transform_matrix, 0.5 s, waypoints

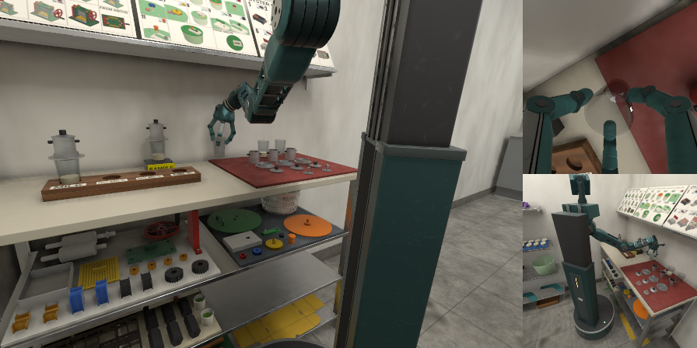R 462 -520 110, 25 -6 -97, -94 22 -26, 51, tips 0 -33 152, 30 17 152, -29 17 152. Base. Camera 34 527 266, 21 -94 -26, -97 -22 3
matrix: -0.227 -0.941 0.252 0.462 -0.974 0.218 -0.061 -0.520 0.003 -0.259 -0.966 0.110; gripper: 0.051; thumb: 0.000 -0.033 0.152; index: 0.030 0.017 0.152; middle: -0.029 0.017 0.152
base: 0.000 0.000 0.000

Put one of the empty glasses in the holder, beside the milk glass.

matrix: -0.019 -0.966 0.258 0.526 -1.000 0.018 -0.007 -0.332 0.002 -0.259 -0.966 0.135; gripper: 0.036; thumb: 0.000 -0.022 0.148; index: 0.016 0.010 0.147; middle: -0.015 0.009 0.147
